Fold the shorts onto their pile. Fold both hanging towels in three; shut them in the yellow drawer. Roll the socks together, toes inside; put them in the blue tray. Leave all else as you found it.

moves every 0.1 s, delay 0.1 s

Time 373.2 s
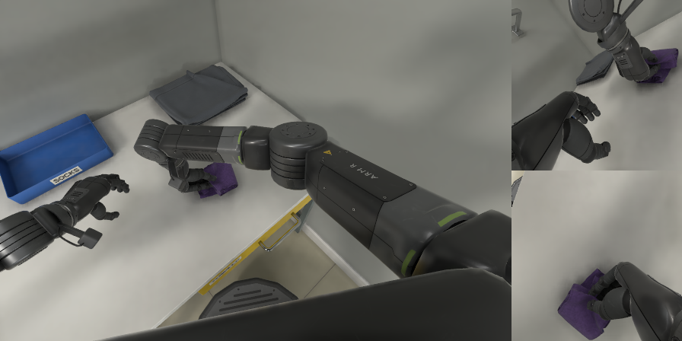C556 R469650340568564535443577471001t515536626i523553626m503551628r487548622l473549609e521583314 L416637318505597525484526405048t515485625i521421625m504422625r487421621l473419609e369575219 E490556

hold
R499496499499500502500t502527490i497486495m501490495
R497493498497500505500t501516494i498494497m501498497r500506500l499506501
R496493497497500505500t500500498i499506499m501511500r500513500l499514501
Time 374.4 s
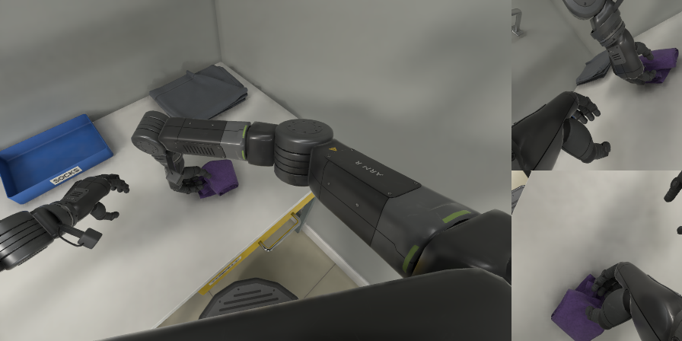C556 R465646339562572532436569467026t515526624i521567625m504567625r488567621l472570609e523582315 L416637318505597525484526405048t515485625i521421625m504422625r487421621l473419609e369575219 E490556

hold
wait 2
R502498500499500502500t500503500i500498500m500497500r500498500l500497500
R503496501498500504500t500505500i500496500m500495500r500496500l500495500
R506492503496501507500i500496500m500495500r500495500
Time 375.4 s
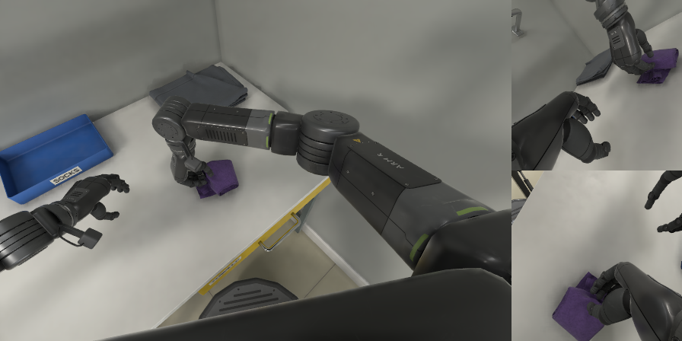C556 R468643340548585523424553463012t515534624i521561625m504559626r488560621l472562609e534582320 L416637318505597525484526405048t515485625i521421625m504422625r487421621l473419609e369575219 E490556

R516495508492502517500t500504500i500495500m500494500r500495500l500496500
R519497510492502517500t500504500i500495500m500494500r500495500l500496500
R523499512492502516500t500504500i500495500m500494500r500495500l500496500
R525501513492502516500t500504500i500495500m500494500r500495500l500496500
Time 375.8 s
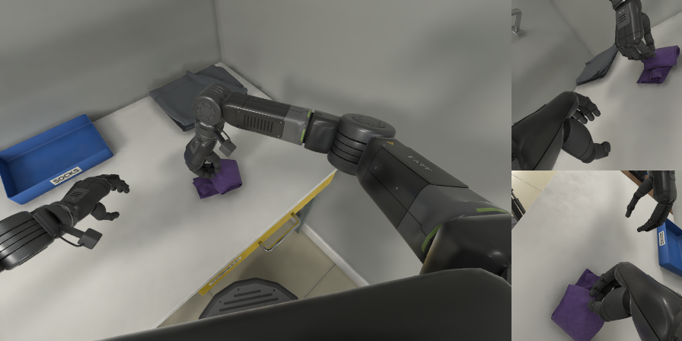C556 R474642344526596512413528460000t515538624i521555625m504552626r488553622l472557609e550585321 L416638318505597525484526405048t515485625i521421625m504422625r487421621l473419609e369575219 E490556

R524502512493502517500t500505500i500495500r500495500l500496500
R521503510493502516500t500505500i500494499r500496500l500496500
R517504508493502516500t500506499l500495500
R510508505494501515500t500506499i499497499m500498499
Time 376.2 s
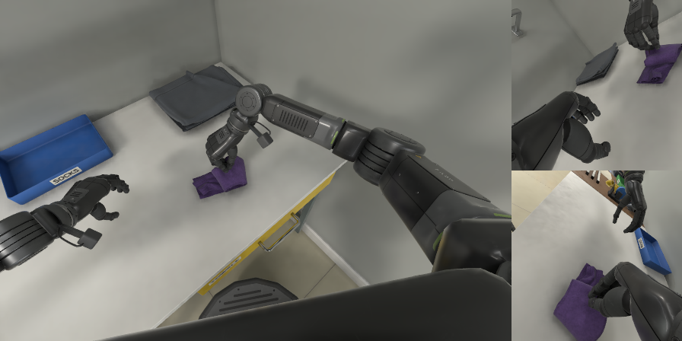C556 R482643349502600501408502461000t515541625i522551626m504548626r487548622l472552609e565591318 L416637318505597525484526405048t515485625i521421625m504422625r487421621l473419609e369575219 E490556

R504512501495501513500t500507497i499495498m500497498
R501512499496501509500t501512495i499492497m501496497
R500510498498500505500t502517493i499490496m501495497
hold
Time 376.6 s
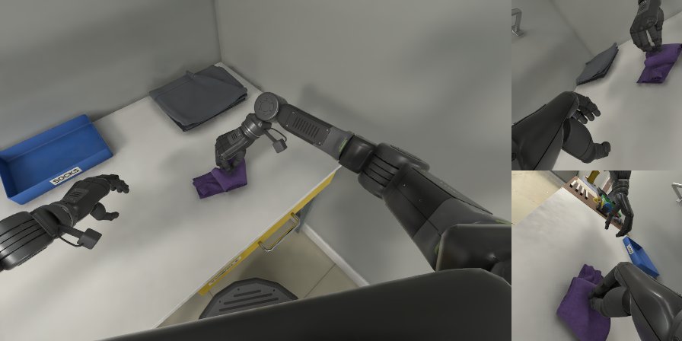C556 R483648349485599494408484463000t514541625i522549625m504547625r488547622l472549609e568597314 L416638318505597525484526405048t515485625i521421625m504422625r487421621l473419609e369575219 E490556

R501501500500500501500
hold
hold
R499500498
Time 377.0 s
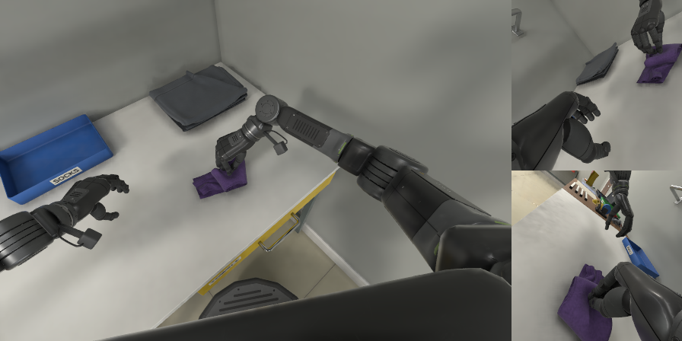C556 R483649349484598494409482463000t514542625i522548625m504547625r488547622l472549609e568599313 L416638318505597525484526405048t515485625i521421625m504422625r487421621l473419609e369575219 E490556

R497502497
R493503495
R491503494
R489502493
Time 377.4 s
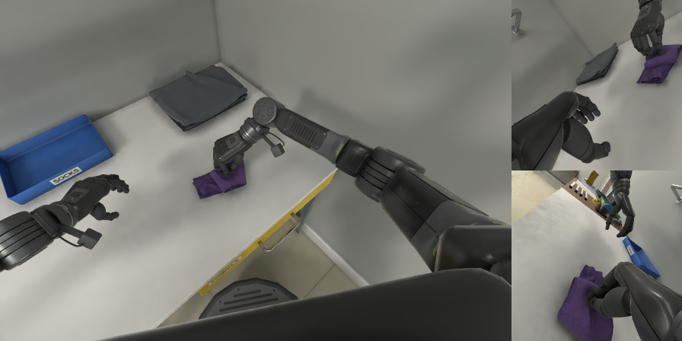C556 R480650348484598494409483463000t514542625i522548625m504547625r488547622l472549609e567599313 L416638318505597525484526405048t515485625i521421625m504422625r487421621l473419609e369575219 E490556

R488500493
R488499492
R489499492
R492500494
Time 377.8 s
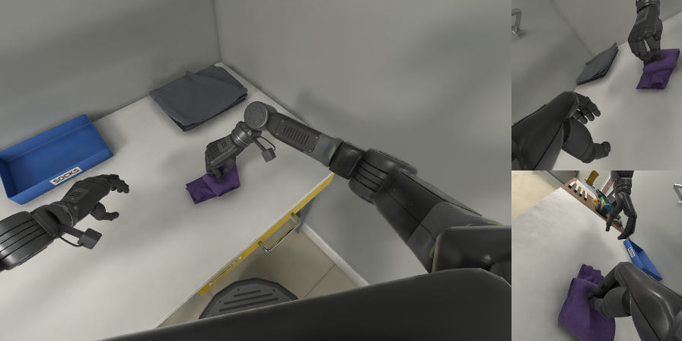C556 R475650345484598494409483463000t514542625i522548625m504547625r488547622l472549609e564600312 L416638318505597525484526405048t515485625i521421625m504422625r487421621l473419609e369575219 E490556

R495500497
R498499498
hold
hold
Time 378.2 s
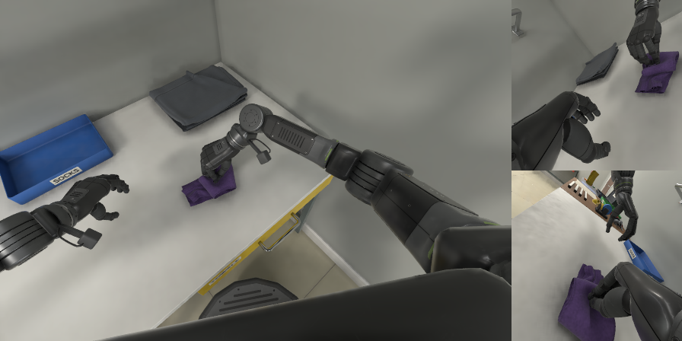C556 R473650343484598494409483463000t514542625i522548625m504547625r488547622l472549609e562601312 L416638318505597525484526405048t515485625i521421625m504422625r487421621l473419609e369575219 E490556

hold
R506489502498500505500
R509480503496500508500
R508484503497500506500
R503493501
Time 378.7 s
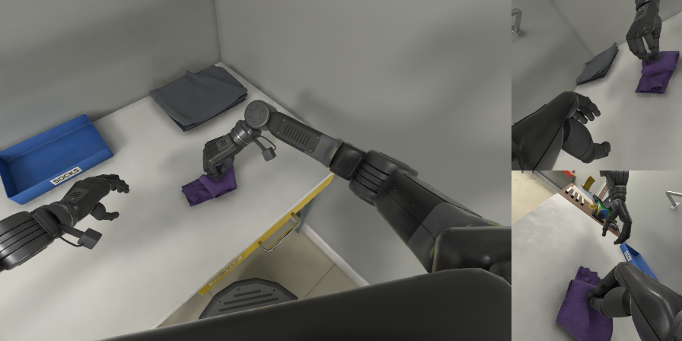C556 R475646344478597491410476464000t514542625i522548625m504547625r488547622l472549609e565601312 L416638318505597525484526405048t515485625i521421625m504422625r487421621l473419609e369575219 E490556

hold
hold
R505498501500500502500t502514495i499494498m500498499r500501500l500501501
R510496504499501504500t501501498i500506501m500509501r499509501l498509502
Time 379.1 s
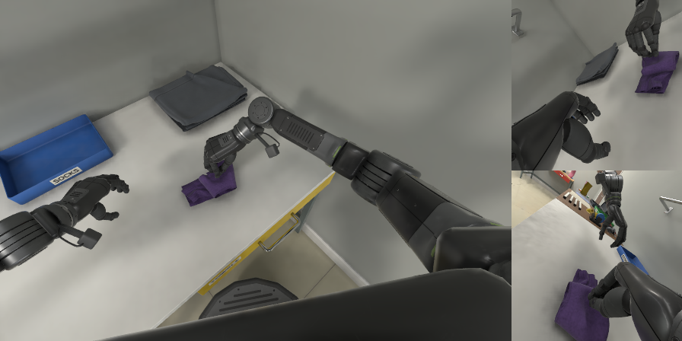C556 R475645344476597490410474464000t514542625i522548625m504547625r488547622l472549609e566601312 L416638318505597525484526405048t515485625i521421625m504422625r487421621l473419609e369575219 E490556

R517496507497502508500t501483500i501521502m499524503r499521502l498523502
R520498508495502511500t501474500i501527500m499526501r500531501l500524500
R521504508495503514500i499521500m501516499r501522499l502519498
R517509507495503515500i499513499m501511498r501511498
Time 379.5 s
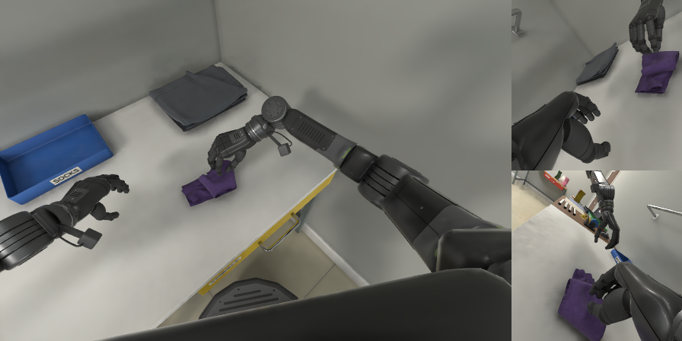C556 R480643347466593487413463467023t515528625i522565627m503567627r487567624l470569611e570603309 L416638318505597525484526405048t515485625i521421625m504422625r487421621l473419609e369575219 E490556

R512515504494503515500i499505499m501506499l501506499
R506517501495502514500
R501515499497501510500
R497509498498501506500
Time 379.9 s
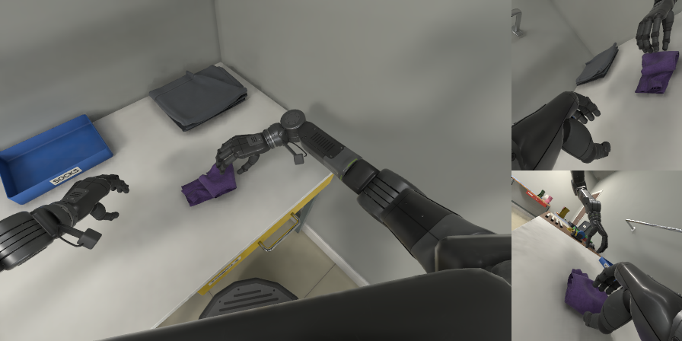C556 R485649348446582482422443474047t515516624i521578625m504578625r488578622l472580609e569608304 L415638318505597525484526405048t515485625i521421625m504422625r487421621l473419609e369575219 E490556

hold
hold
hold
hold
